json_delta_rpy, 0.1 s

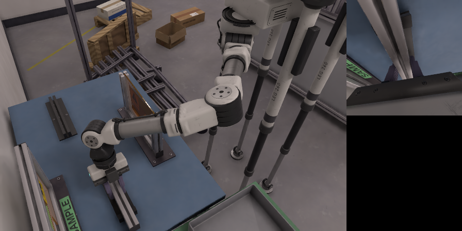R 807 176 28, 0 34 -94, -100 -2 0, 30. Base. Camera 867 624 823, -35 -59 -72, -87 50 1

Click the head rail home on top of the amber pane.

{"arm": {"position": {"x": 0.0, "y": 0.1, "z": 6.0}, "grip": 0.01}}
